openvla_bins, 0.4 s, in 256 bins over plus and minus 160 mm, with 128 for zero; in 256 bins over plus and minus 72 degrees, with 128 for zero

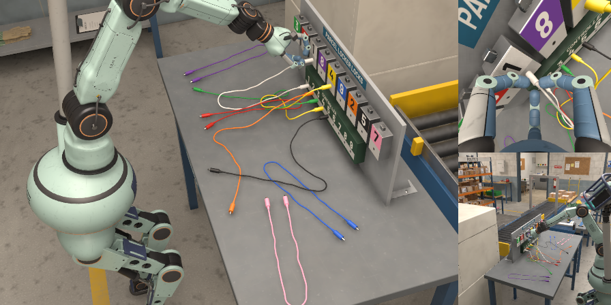R 236 -296 1781, 79 41 46, -56 78 27, 17, tips 0 -17 133, 14 8 133, -14 8 133. Base. Camera 2088, -6 -72 -70

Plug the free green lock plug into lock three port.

91 118 111 138 129 133 31 128 128 128 128 128 128 128 128 128 128 128 128
